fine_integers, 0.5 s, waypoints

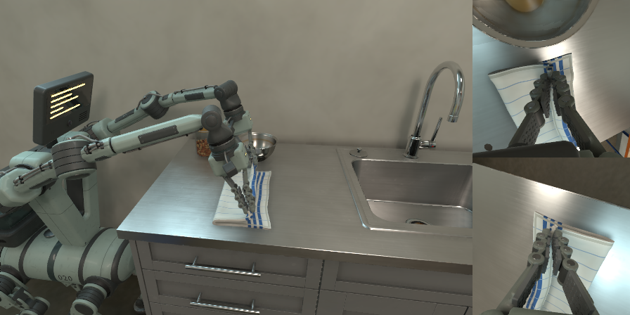R 787 -213 969, 34 0 -94, -94 -5 -34, 4. L 768 47 969, 33 0 -94, 94 4 33, 4. Camera 862 -822 1406, -15 89 -44, 99 16 -2
78673,-21297,96945,-20904,19885,-3636,404,76800,4730,96882,19923,20786,3395,428

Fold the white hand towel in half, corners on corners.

80519,-21185,94124,-20847,19829,-3742,1418,78592,4776,94093,19858,20744,3476,1442
